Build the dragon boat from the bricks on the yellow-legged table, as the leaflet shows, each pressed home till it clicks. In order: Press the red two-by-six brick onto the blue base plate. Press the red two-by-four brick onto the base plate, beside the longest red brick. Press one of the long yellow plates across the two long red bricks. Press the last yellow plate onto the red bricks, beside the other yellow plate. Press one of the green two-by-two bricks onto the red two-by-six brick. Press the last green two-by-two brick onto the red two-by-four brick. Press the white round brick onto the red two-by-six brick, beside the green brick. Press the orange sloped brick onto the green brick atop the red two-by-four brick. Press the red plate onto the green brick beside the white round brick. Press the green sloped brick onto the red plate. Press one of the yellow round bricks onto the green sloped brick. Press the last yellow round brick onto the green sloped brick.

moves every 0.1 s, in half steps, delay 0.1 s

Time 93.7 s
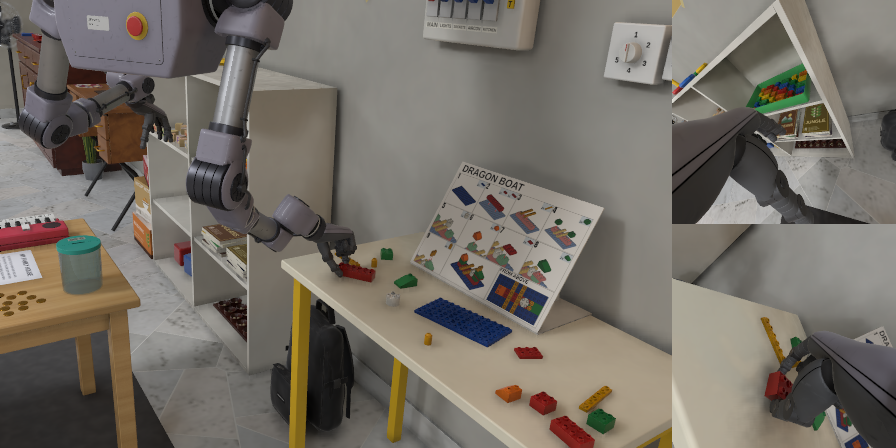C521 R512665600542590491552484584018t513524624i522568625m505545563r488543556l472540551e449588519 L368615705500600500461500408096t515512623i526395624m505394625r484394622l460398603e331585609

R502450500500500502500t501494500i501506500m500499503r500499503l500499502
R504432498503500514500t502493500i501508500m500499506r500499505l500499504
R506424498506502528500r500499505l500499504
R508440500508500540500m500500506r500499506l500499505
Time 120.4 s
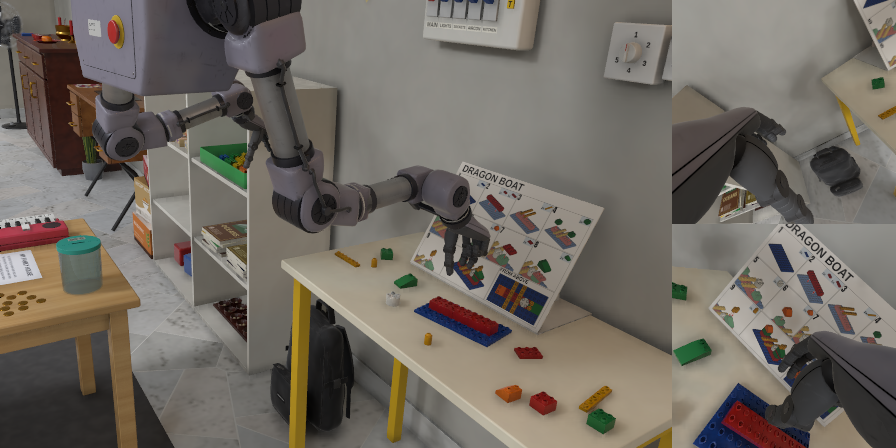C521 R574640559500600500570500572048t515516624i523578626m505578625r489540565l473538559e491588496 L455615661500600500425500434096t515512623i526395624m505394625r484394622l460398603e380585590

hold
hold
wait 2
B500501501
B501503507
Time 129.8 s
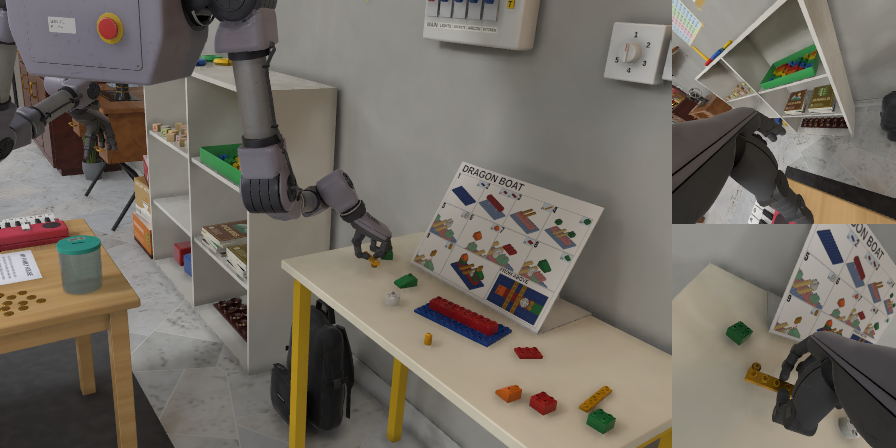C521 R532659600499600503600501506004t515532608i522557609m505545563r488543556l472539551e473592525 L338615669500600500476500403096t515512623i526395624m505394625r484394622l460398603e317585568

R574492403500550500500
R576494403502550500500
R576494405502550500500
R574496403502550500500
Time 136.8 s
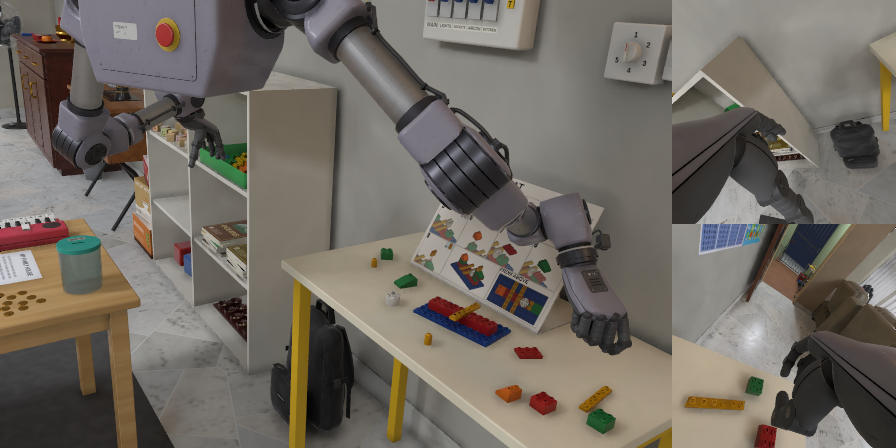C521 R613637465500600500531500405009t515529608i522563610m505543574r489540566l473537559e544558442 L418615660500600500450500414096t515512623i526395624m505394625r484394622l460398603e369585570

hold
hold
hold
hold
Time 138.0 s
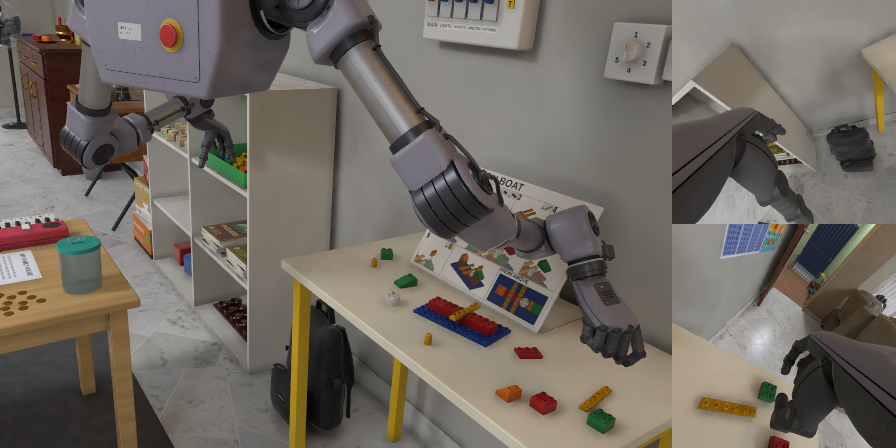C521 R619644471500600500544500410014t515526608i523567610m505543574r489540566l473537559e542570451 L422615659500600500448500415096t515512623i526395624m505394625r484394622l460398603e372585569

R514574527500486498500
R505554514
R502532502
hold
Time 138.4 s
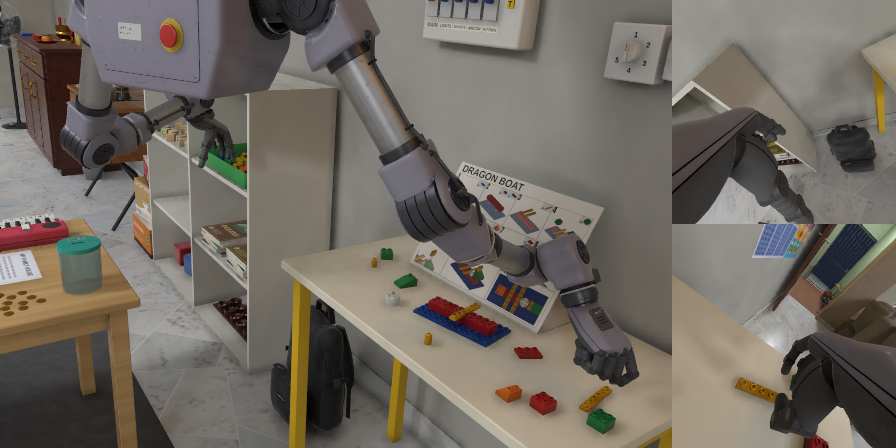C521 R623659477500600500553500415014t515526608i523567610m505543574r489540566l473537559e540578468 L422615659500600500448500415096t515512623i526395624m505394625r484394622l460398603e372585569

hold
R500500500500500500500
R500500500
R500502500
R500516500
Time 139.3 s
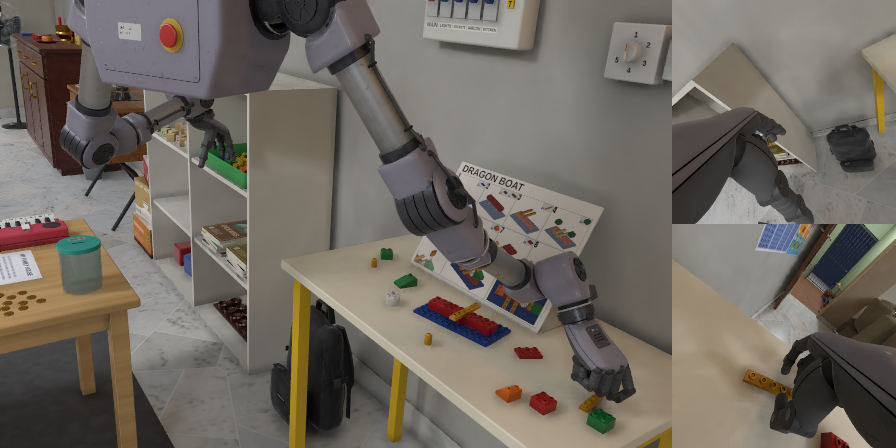C521 R623667477500600500553500415014t515526608i523567610m505543574r489540566l473537559e540579476 L422615659500600500448500415096t515512623i526395624m505394625r484394622l460398603e372585569

R498516502
R500506500
R500502500500498500500
hold
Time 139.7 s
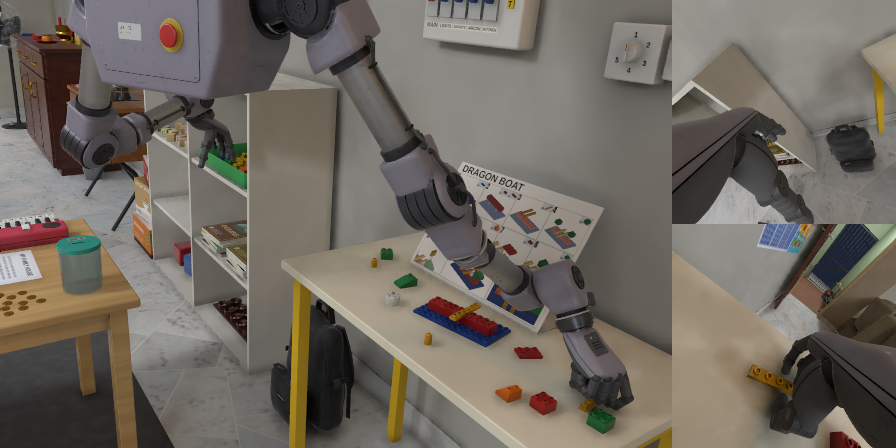C521 R623670477500600500553500416014t515526608i523567609m505543574r489540566l473537559e541579481 L422615659500600500448500415096t515512623i526395624m505394625r484394622l460398603e372585569

hold
R498502500t501502500i500499500
Rt500505500i499495500
hold
Ri500496500
Ri499496500
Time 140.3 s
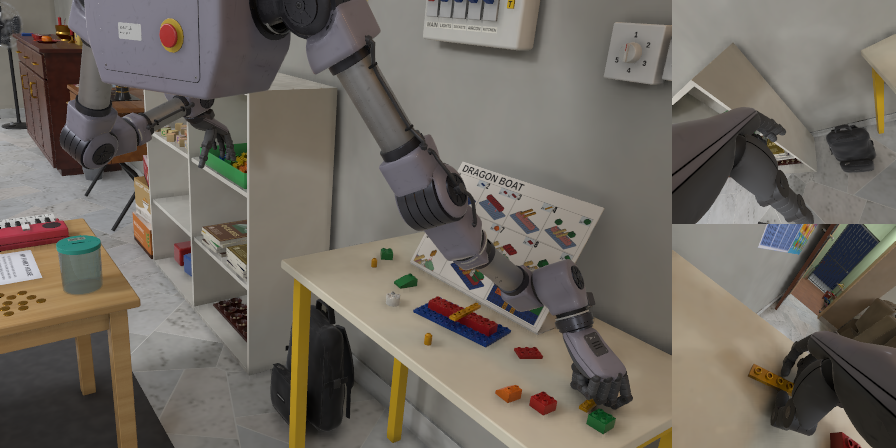C521 R623670478500600500554500416008t515530608i522563609m505543574r489540566l473537559e541579481 L422615659500600500448500415096t515512623i526395624m505394625r484394622l460398603e372585569

Ri499496501
Rt500502501i499496501
Rt500503500i499496500
Rt501501499i500499499
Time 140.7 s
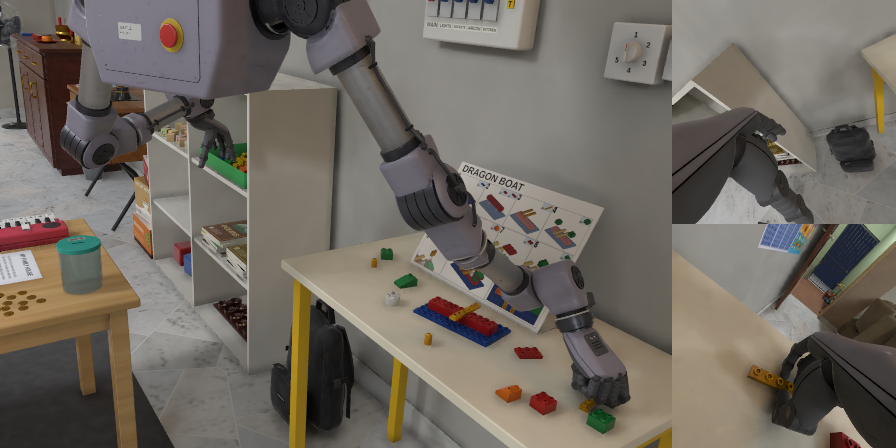C521 R623670477500600500554500416005t515531608i522559610m505543574r489540566l473537559e541579481 L422615659500600500448500415096t515512623i526395624m505394625r484394622l460398603e372585569

Rt501503498i500497498m500500498r500500498l500500499
Rt501505498i500495497m500500497r500500497l500500497
Rm500500497
Rt501506498i500494497m500500497r500500497
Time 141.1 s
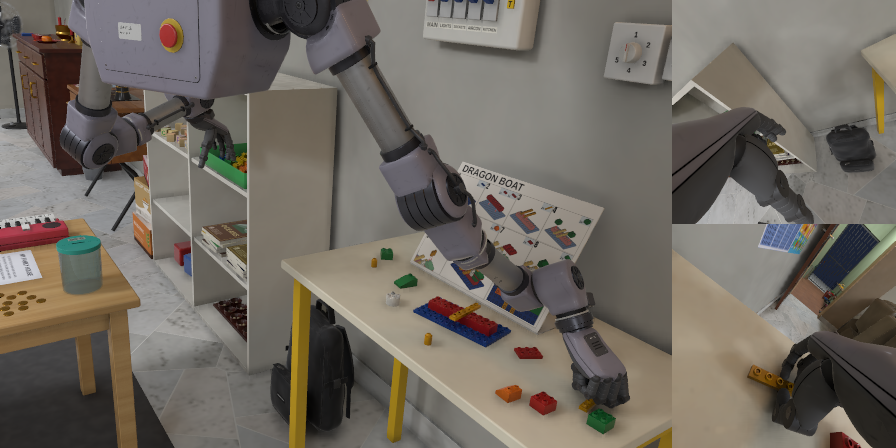C521 R623670477500600500554500416003t515532607i522558609m505543572r489540564l473537557e541579481 L422615659500600500448500415096t515512623i526395624m505394625r484394622l460398603e372585569

Rm500500497r500500497l500500498
Rm500500497l500500498
Rm500500497r500500497l500500498
Rm500500497l500501498
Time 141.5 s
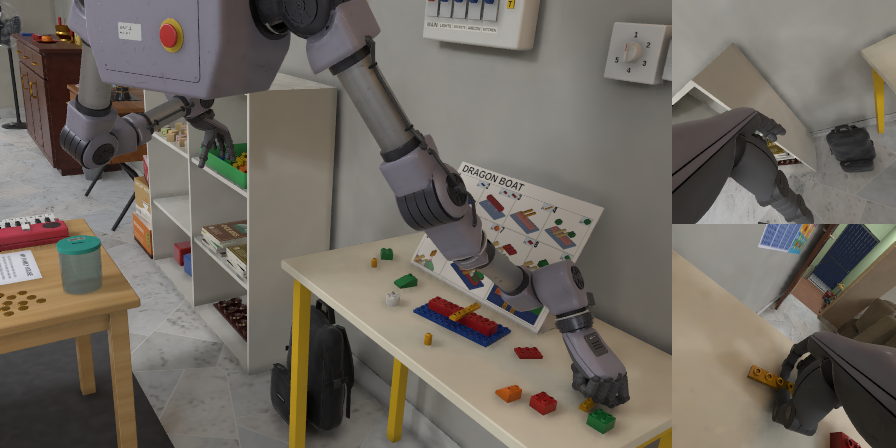C521 R623670477500600500554500416003t515533607i522558609m505543569r489540561l473537555e541579481 L422615659500600500448500415096t515512623i526395624m505394625r484394622l460398603e372585569

R500500500
R500494500m500500497r500501498l500501498
R498486500
R493468508
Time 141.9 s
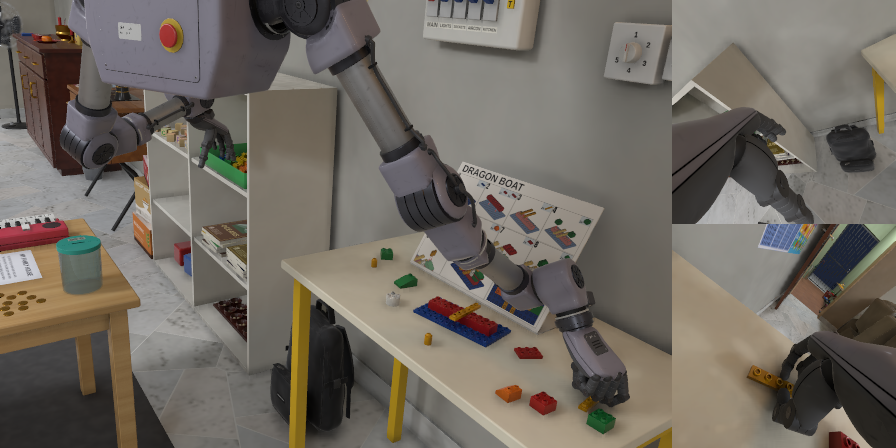C521 R623669478500600500554500416003t515533608i522558609m505543565r488541558l473538553e541579480 L422615659500600500448500415096t515512623i526395624m505394625r484394622l460398603e372585569

R483452523t501507498i500494498m500501499r500501498l500501499
R461450555502500500500
R441456582504500500500
R428468597504500500500
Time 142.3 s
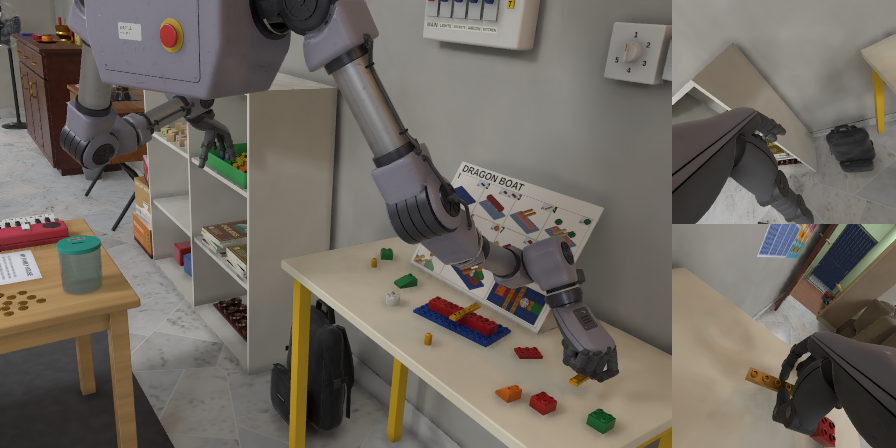C521 R617659486501600501554500416003t515533608i522558610m505544563r488542556l472539551e537581471 L422615659500600500448500415096t515512623i526395624m505394625r484394622l460398603e372585569

R428478599504500500500
R426484601504500500500
R426488603504498498500
R426494603
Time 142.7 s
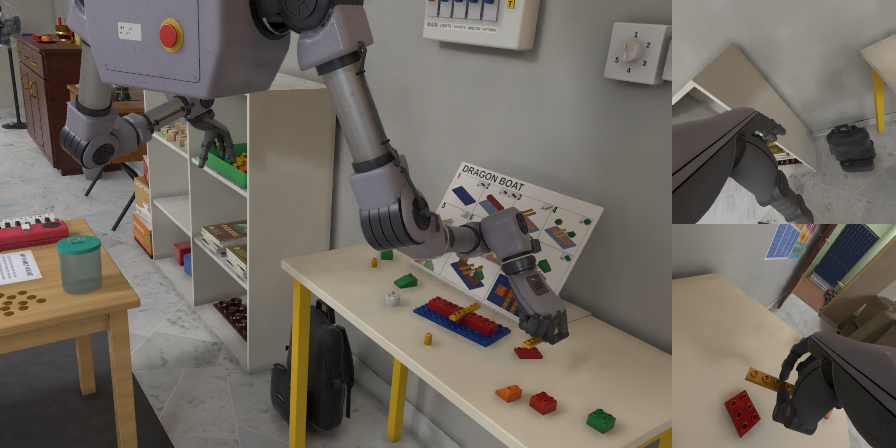C521 R602655507502600503554502416003t515533608i522558610m505544563r488542556l472539551e526586474 L422615659500600500448500415096t515512623i526395624m505394625r484394622l460398603e372585569

R428498601504500500500
R428500603504500500500
R426502601504500500500
R428508597504500500500
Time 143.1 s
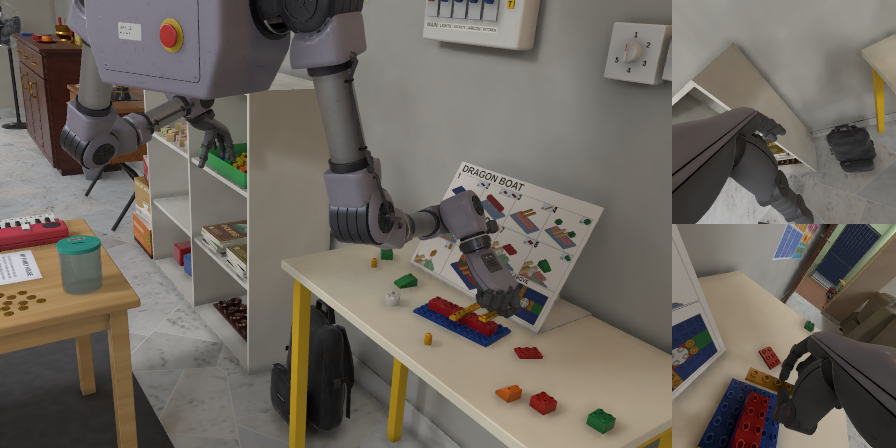C521 R586654529503600506555503416003t515533608i522558610m505544563r488542556l472539551e514591489 L422615659500600500448500415096t515512623i526395624m505394625r484394622l460398603e372585569

R432514592
R445522576502498498500
R465526548
R483522521502500500500
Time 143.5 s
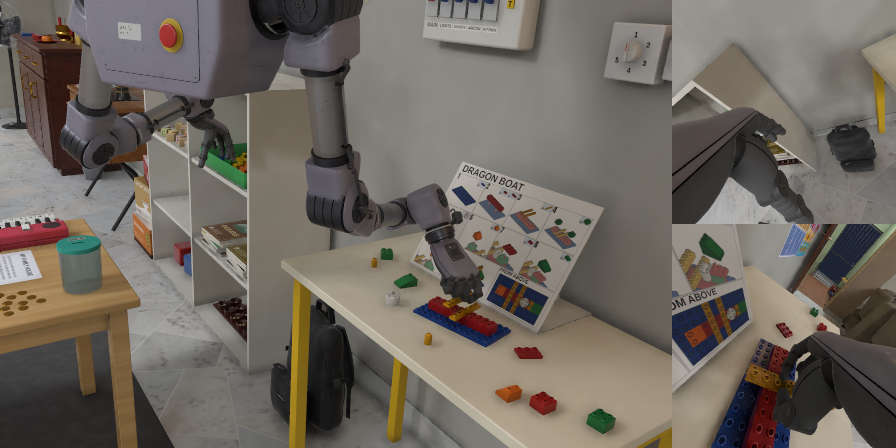C521 R573658547504600507555504417003t515533608i522558610m505544563r488542556l472539551e504591504 L422614660500600500448500415096t515512623i526395624m505394625r484394622l460398603e372585569

R496510506
R500504500
hold
hold
hold
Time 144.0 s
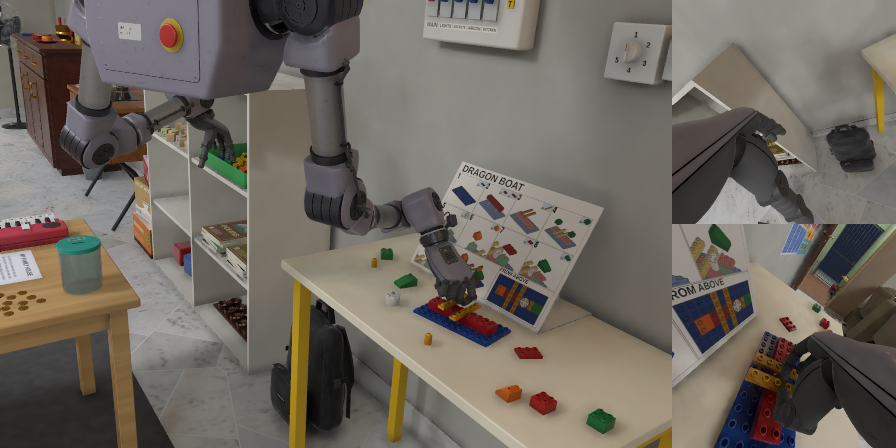C521 R571660548504600508555505417003t515533608i522558610m505544563r488542556l472539551e503590506 L422615659500600500448500415096t515512623i526395624m505394625r484394622l460398603e372585569

R500504498496498494500
R498510498493498490500
R498510500
R500506500
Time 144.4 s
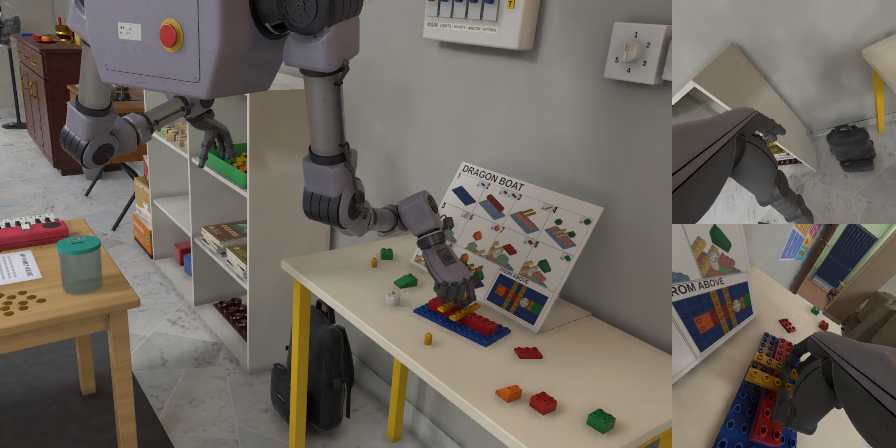C521 R571661548507600505556501417003t515533608i522558610m505544563r488542556l472539551e502590507 L422615659500600500448500415096t515512623i526395624m505394625r484394622l460398603e372585569

R502504500
R500506498
hold
hold
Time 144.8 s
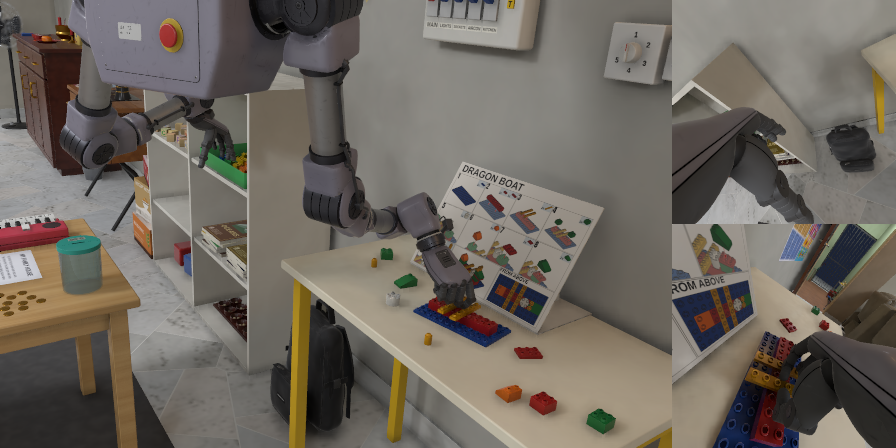C521 R571662548508600505556500417003t515533608i522558610m505544563r488542556l472539551e503590507 L422615659500600500448500415096t515512623i526395624m505394625r484394622l460398603e372585569

Rt501505498i500495497r500501500l500501500
R498500500t500502499i500498499
R498498500t500499500i500501500r500499500l500499500
R500494500r500499500l500499500
R500484500t500498500i500502500
R502476498498500500500t500497500i500504500m500499503r500499503l500499502
R509482489494500502500t500497500i500505500m500500506r500499505l500499505
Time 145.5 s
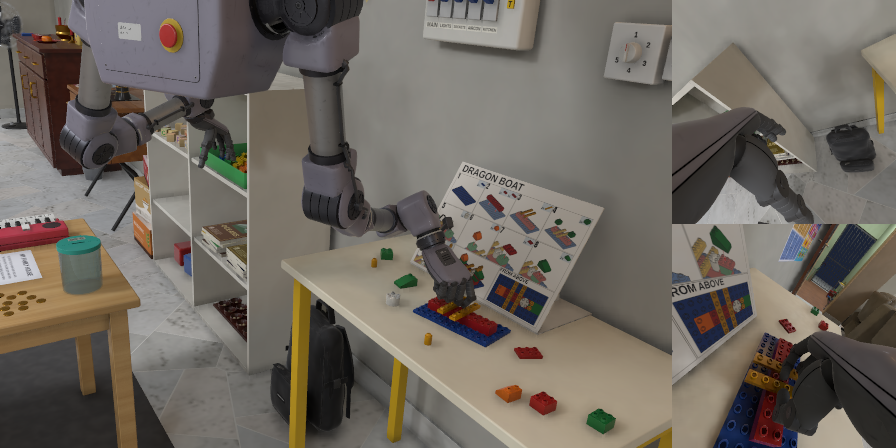C521 R571660548508600505556500417004t515532608i522559610m505544563r488542556l472539551e502590507 L422615659500600500448500415096t515512623i526395624m505394625r484394622l460398603e372585569

R517492483490500505500m500499507r500499508
R523500481488500507500m500500506l500499505
R519506483488500507500m500500505r500500505
R509512491492500504500l500500503
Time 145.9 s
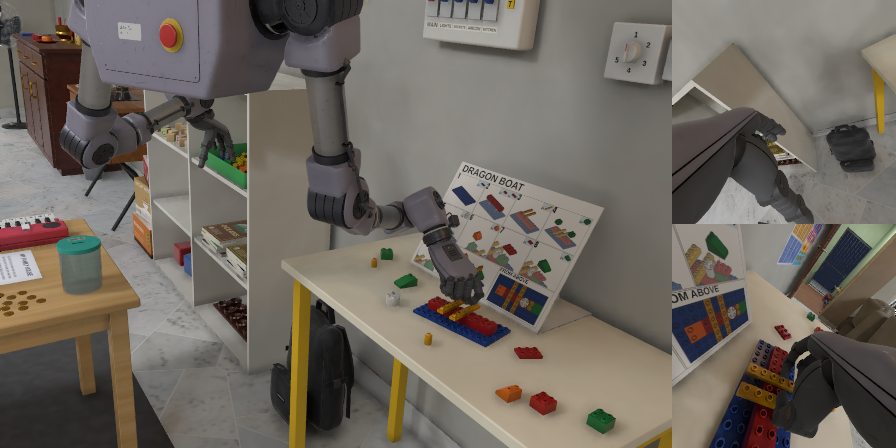C521 R574658544505600499556497417009t515529608i522563610m505543571r489540563l473538557e505590507 L422615659500600500448500415096t515512623i526395624m505394625r484394622l460398603e372585569

R502516496m500500502
R498518498l500500501
R498514498
R496514498
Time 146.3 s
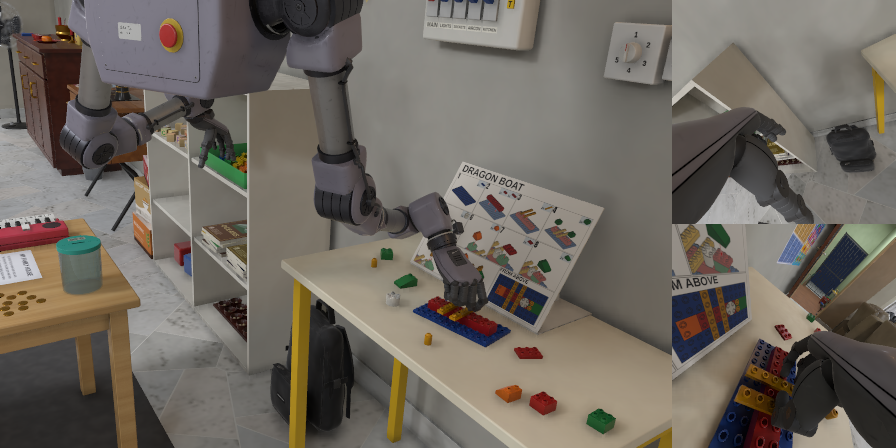C521 R575661543503600496556495417009t515530608i522563610m505543574r489541566l473538559e508589509 L422615659500600500448500415096t515512623i526395624m505394625r484394622l460398603e372585569

R494516496
hold
R494510494t500499503
R496500496
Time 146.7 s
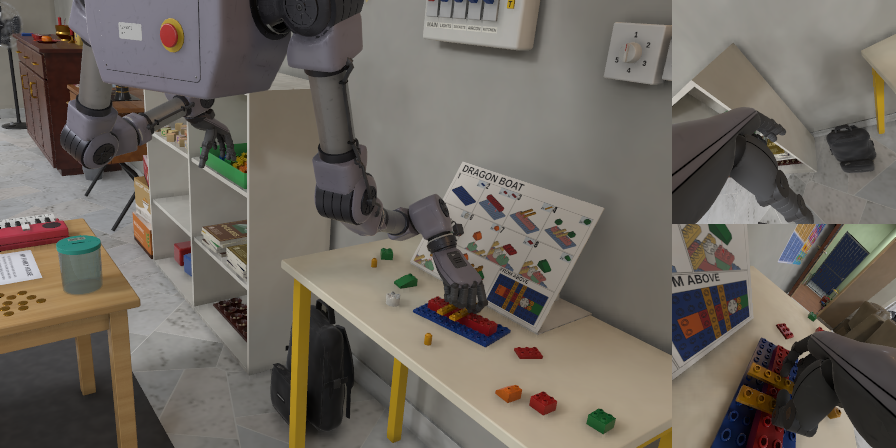C521 R575662543503600496556496417008t515530607i522564610m505543574r489541566l473538559e508589509 L422615659500600500448500415096t515512623i526395624m505394625r484394622l460398603e372585569

R498490498t500498503
R500490500
Rt500499500
Rt500500499
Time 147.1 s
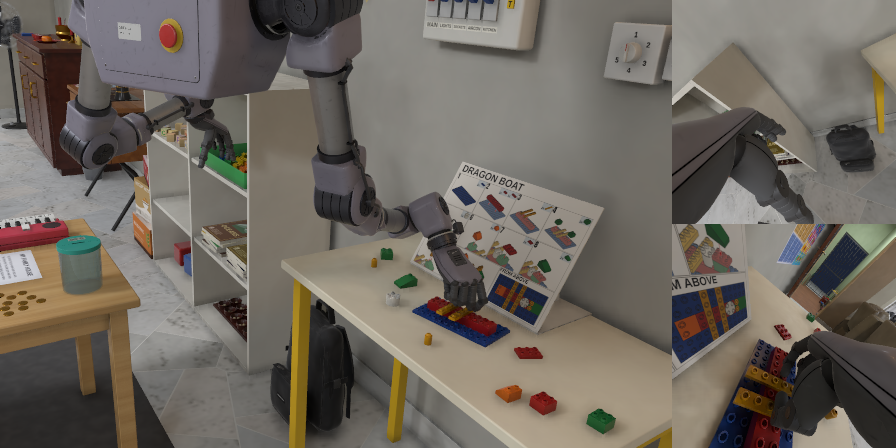C521 R575660543503600496556495417010t515529610i522564610m505543574r489541566l473538559e507589508 L422615659500600500448500415096t515512623i526395624m505394625r484394622l460398603e372585569

R500498500
Rt500501499
R500494500
R500470500
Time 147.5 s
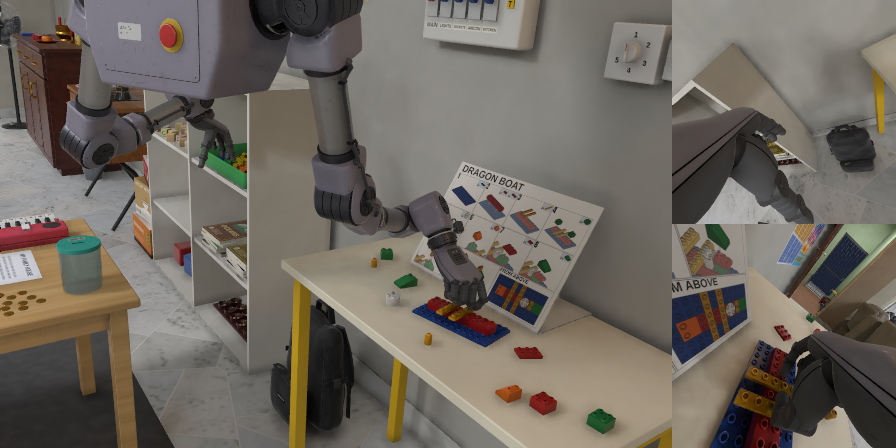C521 R575660543503600496556495417009t516529609i522564610m505543574r489541566l473538559e507589508 L422615659500600500448500415096t515512623i526395624m505394625r484394622l460398603e372585569

R500446500502500500500
R500442500506500504500
R500454498508500505500
R502476498
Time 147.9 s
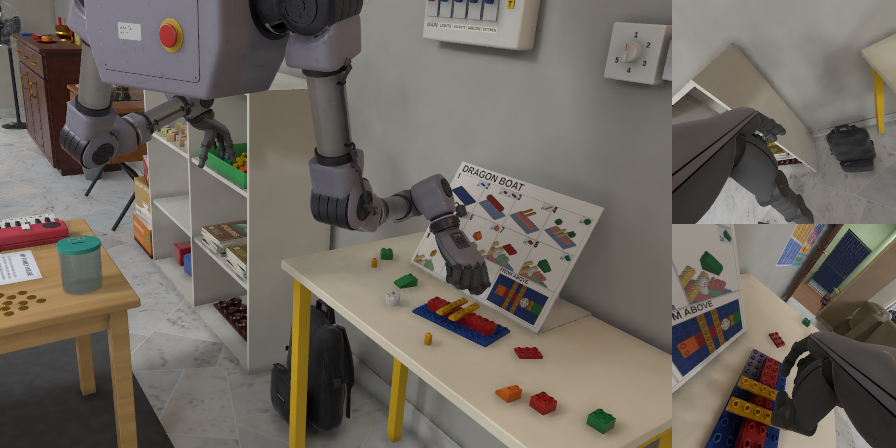C521 R575649543501600499556499417009t515529608i522564610m505543574r489541566l473538559e506590505 L422615659500600500448500415096t515512623i526395624m505394625r484394622l460398603e372585569

R500492500
hold
hold
hold
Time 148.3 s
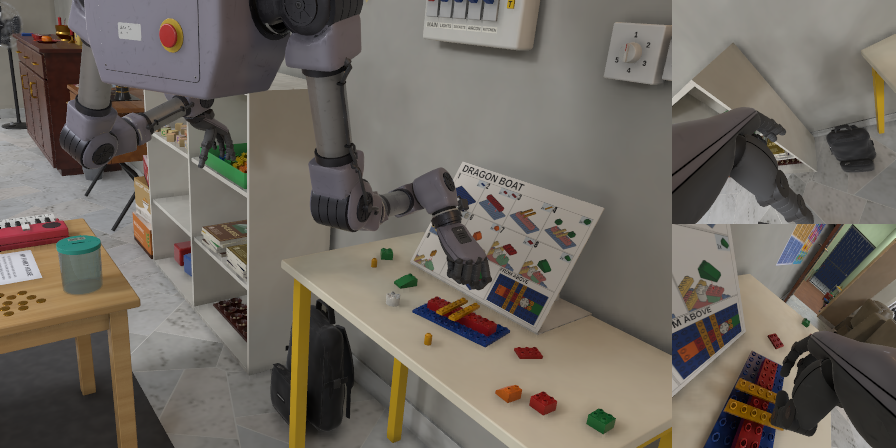C521 R575647543500600500556500417009t515529608i522564610m505543574r489541566l473538559e506590504 L422615659500600500448500415096t515512623i526395624m505394625r484394622l460398603e372585569

Rt500497504i500505506m500500505
Rt499486512i501517514m500505523
Rt499472516i503532515m500528544
Rt500467511i503532508m500552544
Rt501472502i502524500m500555526
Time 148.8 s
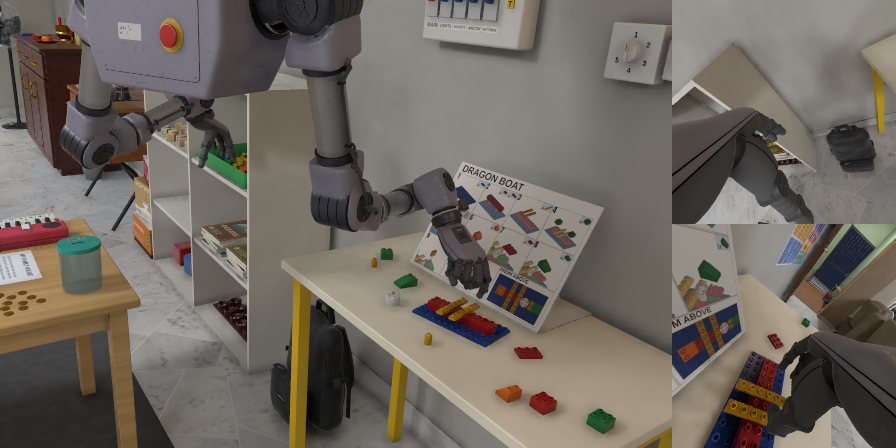C521 R575647543500600500556500417048t514509623i524589626m505557610r489541566l473538559e506590504 L422615659500600500448500415096t515512623i526395624m505394625r484394622l460398603e372585569

Rm500535506
Rt500493498m500517500
hold
Rt500499500
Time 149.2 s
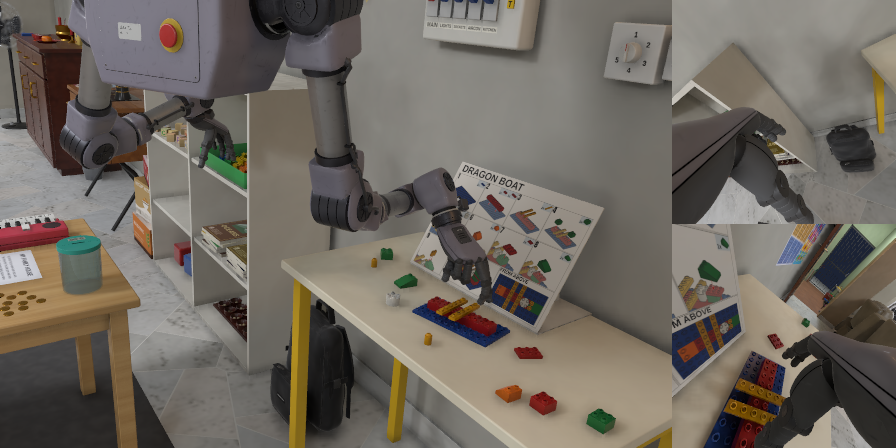C521 R575647543500600500556500417096t515489623i526606624m505603625r489541566l473538559e506590504 L422615659500600500448500415096t515512623i526395624m505394625r484394622l460398603e372585569

hold
hold
R514496473t500509502i499494501m500496500
R531494444t500513502i499490501m500493500
R545494413500498500500t500515501i499489501m500490500
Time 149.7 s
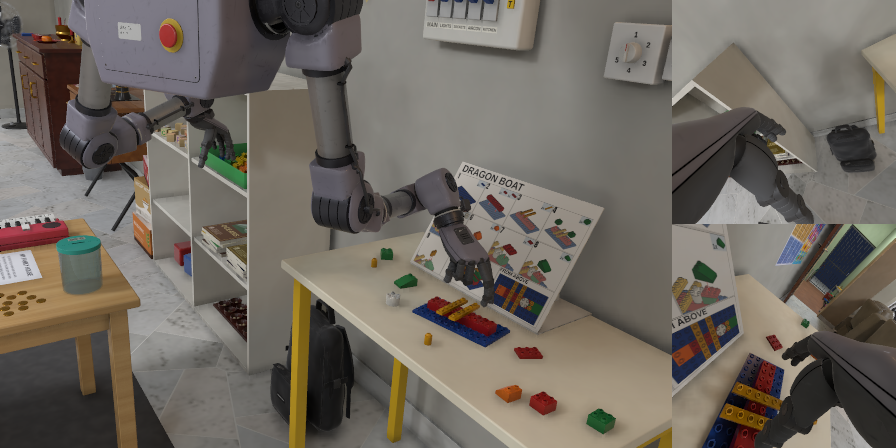C521 R577647540500600500556500417096t515492624i526602625m505604625r489541566l473538559e507590502 L422614660500600500448500415096t515512623i526395624m505394625r484394622l460398603e372585569

R554498396500496500500t500512500i499490500m500490500
R557502390t500510500i499490500m500489500
R557504388500498500500i499489500m500489500
R557504392500498500500t500507500i499491500m500489500
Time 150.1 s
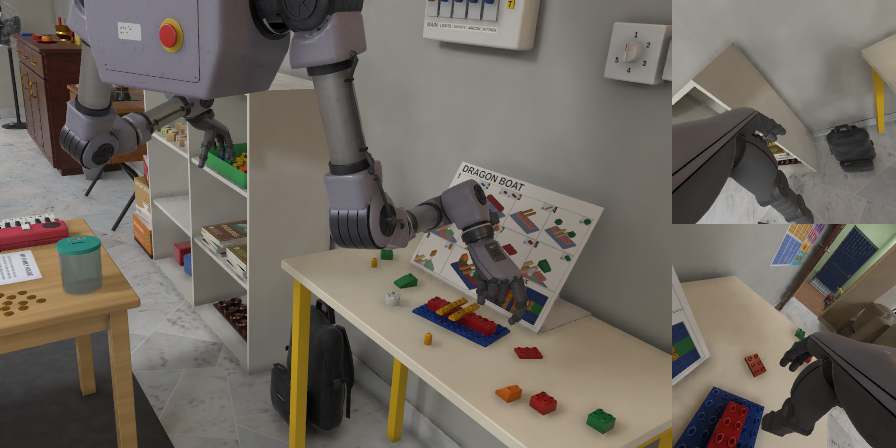C521 R588647518500600500558500418067t515507625i524588626m505591625r489541566l473538559e515591483 L422615659500600500448500415096t515512623i526395624m505394625r484394622l460398603e371585569

R557506388498496500500i500496500m500495500
R557506390i500497500m500495500
R557510388500498500500t500502500m500498500
R557512388500498500500t500499500m500499500
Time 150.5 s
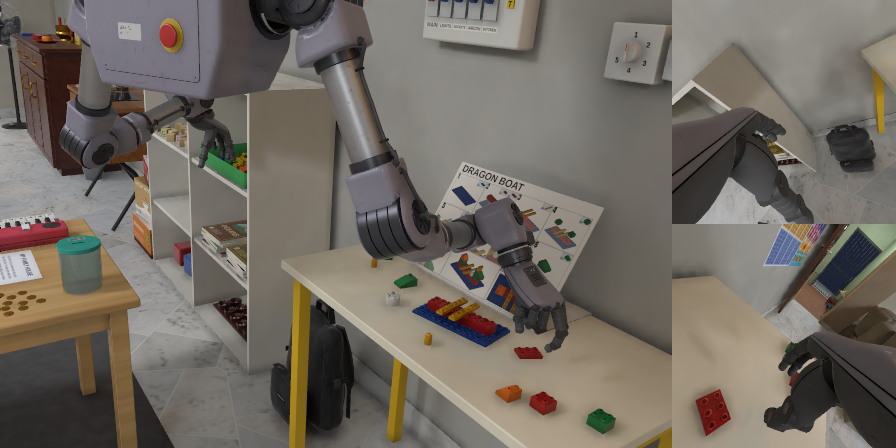C521 R601648494500600500559500420054t515513625i524581626m505582625r489541566l473538559e525584462 L422615659500600500448500415096t515512623i526395624m505394625r484394622l460398603e371585569

R557512388500496500500t500501500i500499500m500499500
R556516394
R554520398t500501500
R543526419500498500500
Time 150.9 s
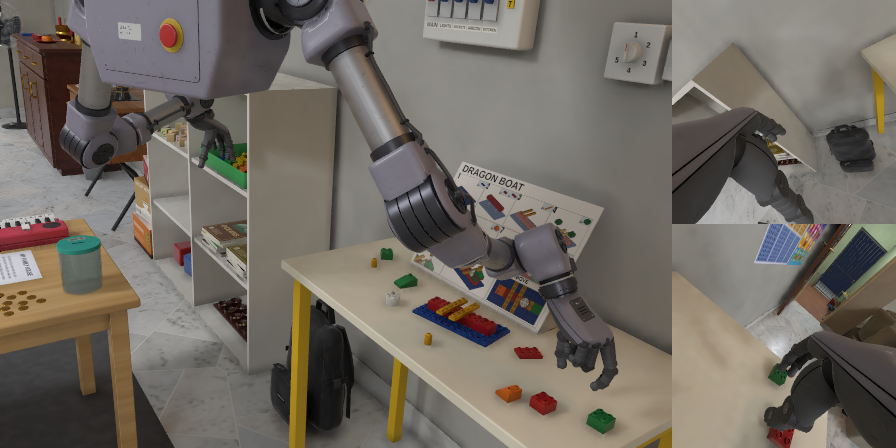C521 R613652471500600500561500421052t515513625i523580626m505581625r489541566l473538559e534574447 L422615659500600500448500415096t515512623i526395624m505394625r484394622l460398603e371585569

R529526444
R512518473
hold
hold
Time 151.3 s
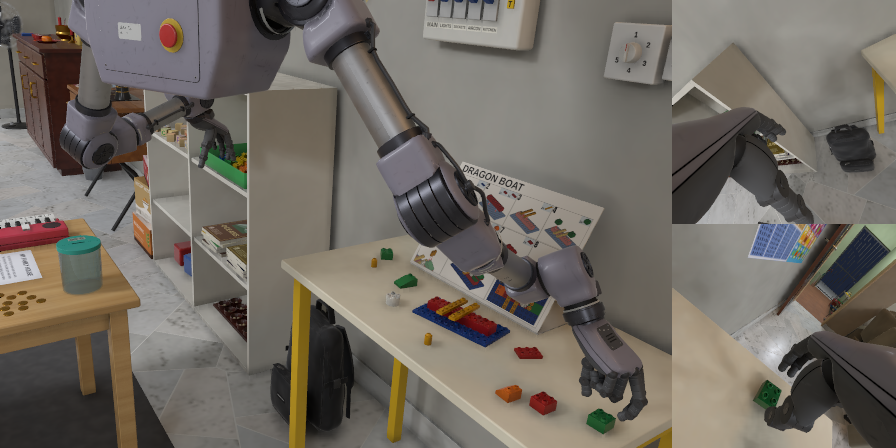C521 R618656460499600500562501421052t515513625i523580626m505581625r489541566l473538559e537571446 L422615659500600500448500415096t515512623i526395624m505394625r484394622l460398603e372585569

hold
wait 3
R498502502
hold
hold
